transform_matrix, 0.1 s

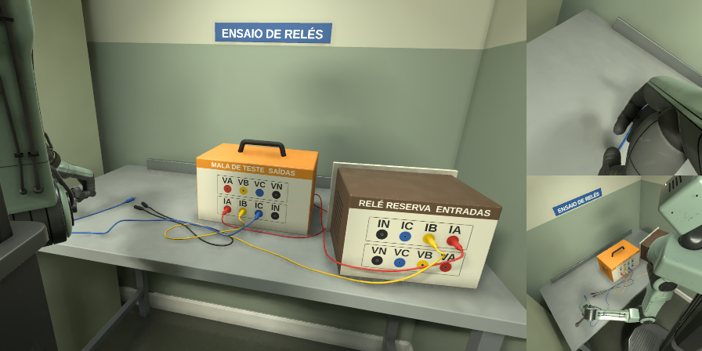R 514 212 891, 5 5 -100, 93 -37 3, 10, tips 22 36 129, 23 77 131, 8 52 89, -14 48 80. Base. Camera -319 -316 1271, 95 -4 -31, -3 -100 4
matrix: 0.366 0.929 0.051 0.514 0.928 -0.368 0.051 0.212 0.066 0.028 -0.997 0.891; gripper: 0.010; thumb: 0.022 0.036 0.129; index: 0.023 0.077 0.131; middle: 0.008 0.052 0.089; ring: -0.014 0.048 0.080
base: 0.000 0.000 0.000

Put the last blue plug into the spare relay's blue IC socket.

matrix: 0.560 0.820 0.118 0.533 0.820 -0.569 0.062 0.196 0.118 0.062 -0.991 0.890; gripper: 0.011; thumb: 0.022 0.035 0.128; index: 0.023 0.078 0.130; middle: 0.008 0.053 0.090; ring: -0.014 0.048 0.079
